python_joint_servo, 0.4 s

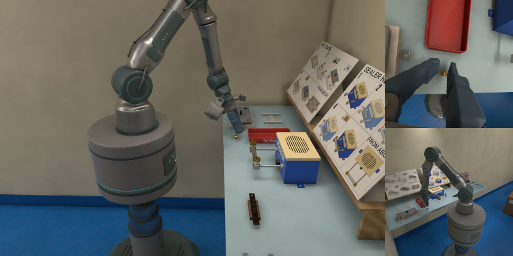R joints -46 37 131 -90 23 -47, 407 254 46, 41 -13 -90, -1 -99 14, 21. Torso joints 205. Base. Camera 527 -956 644, -24 87 -43, 97 25 -5
arm.servo_j([-0.805, 0.653, 2.280, -1.573, 0.395, -0.823])
arm.gripper.move(0.021)
torso.move(0.205)
base.move(0.000, 0.000, 0.000)

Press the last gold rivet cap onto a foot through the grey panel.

arm.servo_j([-0.719, 0.661, 2.147, -0.666, 0.375, -1.884])
